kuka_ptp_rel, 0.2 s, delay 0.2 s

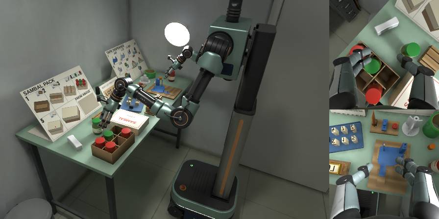R joints -13 17 129 16 -79 93, 458 -262 150, 57 8 -82, 14 -99 0, 50, tips 0 -34 145, 12 33 147, -12 33 146. L joints 10 25 102 7 -86 127, 553 423 146, 42 29 -86, 57 -83 0, 57, tips 0 38 145, 12 -36 146, -12 -37 146. Torso joints 756. Base. Camera -57 1219 847, 28 -80 -54, -93 -36 6

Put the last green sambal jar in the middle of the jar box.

R: PTP_REL {A1 -0.10, A2 0.00, A3 0.14, A4 -0.04, A5 -0.01, A6 0.03}
R: GRIP(49.9)
L: PTP_REL {A1 4.66, A2 -4.10, A3 -6.17, A4 -1.98, A5 1.46, A6 -3.41}
L: GRIP(57.8)
